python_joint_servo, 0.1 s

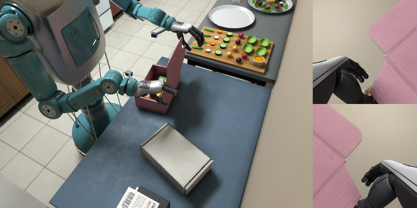R joints 22 14 -16 111 3 -45 19, 602 -166 183, 62 14 -77, 76 9 64, 47, tips 15 16 124, 21 78 126, 4 78 125. L joints 30 33 -33 111 -4 -46 47, 600 174 183, 62 -14 -77, -77 9 -64, 47, tips 15 -16 125, 21 -77 125, 4 -78 126. Torso joints 325. Base. Camera 763 -639 790, -26 57 -78, 93 36 -5
right.servo_j([0.381, 0.250, -0.276, 1.929, 0.050, -0.791, 0.324])
right.gripper.move(0.047)
right.move_thumb(0.015, 0.016, 0.124)
right.move_index(0.021, 0.078, 0.126)
right.move_middle(0.004, 0.078, 0.125)
left.servo_j([0.521, 0.568, -0.579, 1.939, -0.070, -0.795, 0.824])
left.gripper.move(0.047)
left.move_thumb(0.015, -0.016, 0.125)
left.move_index(0.021, -0.077, 0.125)
left.move_middle(0.004, -0.078, 0.126)
torso.move(0.325)
base.move(0.000, 0.000, 0.000)

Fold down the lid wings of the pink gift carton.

right.servo_j([0.345, 0.238, -0.278, 1.972, 0.023, -0.803, 0.328])
right.gripper.move(0.043)
right.move_thumb(0.015, 0.019, 0.124)
right.move_index(0.021, 0.075, 0.126)
right.move_middle(0.004, 0.077, 0.126)
left.servo_j([0.488, 0.563, -0.576, 1.978, -0.097, -0.813, 0.830])
left.gripper.move(0.046)
left.move_index(0.021, -0.077, 0.126)
